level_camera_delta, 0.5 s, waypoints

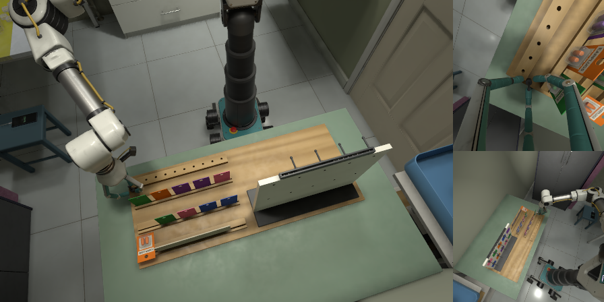R -349 854 286, 0 100 0, 28 0 -96, 24, tips 0 -19 199, 16 9 200, -16 9 199. Base. Camera 889, -3 90 44, 100 4 0

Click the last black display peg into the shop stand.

R500500501500500500490t500504500i495497500m504497500 B500500500
